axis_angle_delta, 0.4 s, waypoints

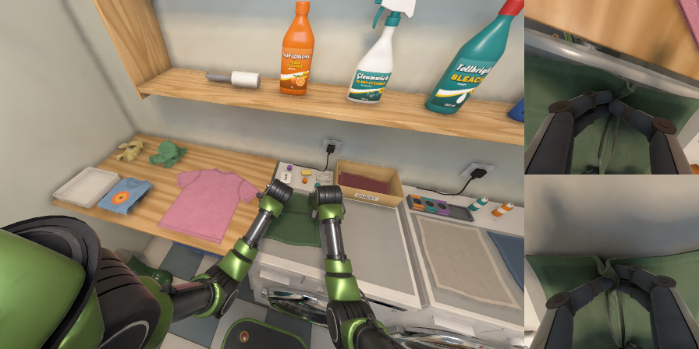R 614 -78 18, 0 1 -100, -99 -10 0, 0, tips 0 -6 138, 12 10 142, -12 10 142. L 585 91 18, 0 0 -100, 97 23 0, 0, tips 0 5 137, 12 -8 141, -12 -9 142. Base. Camera 111 22 756, 66 19 -73, 27 -96 0

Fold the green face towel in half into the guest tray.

right position: 0.0 0.0 0.1; rotation: -0.04 0.19 -0.98 0.8; thumb: 0.0 0.6 0.0; index: 0.0 -0.8 -0.1; middle: 0.0 -0.8 -0.1
left position: 0.0 0.0 0.0; rotation: 0.06 0.02 -1.00 0.7; thumb: 0.0 -0.2 0.2; index: 0.0 0.4 0.1; middle: 0.0 0.6 0.0
base: 0.0 0.0 0.0
